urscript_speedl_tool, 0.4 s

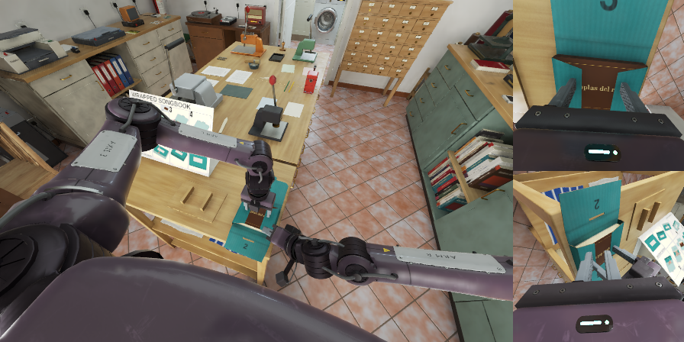R 40 595 213, -49 69 54, -72 -66 20, 20. L 5 636 313, 0 100 0, 94 0 -34, 76. Base. Head 20 52. Camera 670, 0 78 62, 100 0 0

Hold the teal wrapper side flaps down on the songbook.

speedl(in_tool([0.035, -0.009, -0.018, 0.07, -0.04, 0.72]), a=5) # right
rq_move(210) # right
speedl(in_tool([0.001, 0.002, 0.001, 0.00, 0.00, 0.00]), a=5) # left
rq_move(57) # left
set_base([0.000, 0.000, 0.000])
set_head([0.00, 0.00])
